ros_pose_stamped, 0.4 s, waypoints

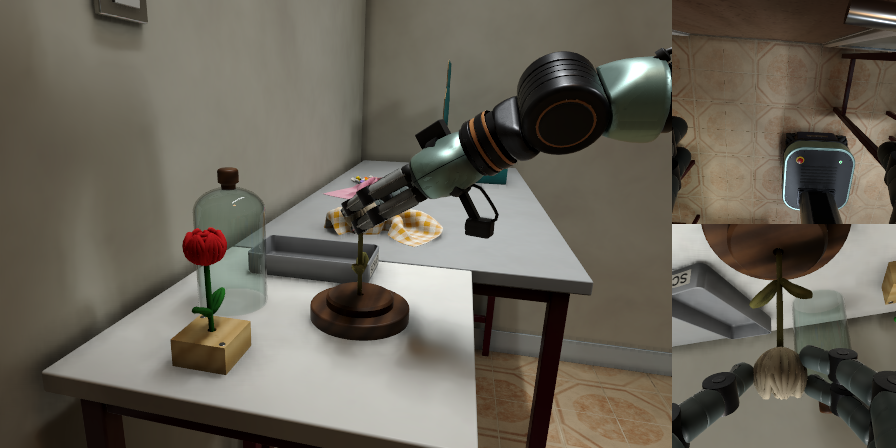R 485 -298 936, 78 -29 -56, 34 94 0, 31, tips 0 -29 145, 12 19 146, -12 21 146. L 656 238 1044, 0 0 -100, 0 -100 0, 126, tips 0 75 145, 12 -74 147, -12 -74 147. Camera 394 243 1073, 22 -94 -27, -97 -23 2
right_pose: {position: {x: 0.4846, y: -0.2984, z: 0.9356}, orientation: {x: 0.153, y: 0.869, z: -0.083, w: 0.463}}
right_gripper: {position: 0.0311}
right_thumb: {thumb_x: 0.0000, thumb_y: -0.0286, thumb_z: 0.1447}
right_index: {index_x: 0.0115, index_y: 0.0186, index_z: 0.1457}
right_middle: {middle_x: -0.0115, middle_y: 0.0206, middle_z: 0.1462}
left_pose: {position: {x: 0.6563, y: 0.2377, z: 1.0435}, orientation: {x: -1.000, y: 0.000, z: 0.001, w: 0.001}}
left_gripper: {position: 0.1261}
left_thumb: {thumb_x: 0.0000, thumb_y: 0.0752, thumb_z: 0.1454}
left_index: {index_x: 0.0115, index_y: -0.0741, index_z: 0.1465}
left_middle: {middle_x: -0.0115, middle_y: -0.0741, middle_z: 0.1465}

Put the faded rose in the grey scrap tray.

right_pose: {position: {x: 0.4908, y: -0.3165, z: 0.9758}, orientation: {x: 0.289, y: 0.843, z: -0.056, w: 0.449}}
right_gripper: {position: 0.0159}
right_thumb: {thumb_x: 0.0000, thumb_y: -0.0238, thumb_z: 0.1446}
right_index: {index_x: 0.0115, index_y: 0.0159, index_z: 0.1461}
right_middle: {middle_x: -0.0115, middle_y: 0.0150, middle_z: 0.1448}
left_pose: {position: {x: 0.6561, y: 0.2379, z: 1.0436}, orientation: {x: -1.000, y: 0.000, z: 0.000, w: 0.000}}
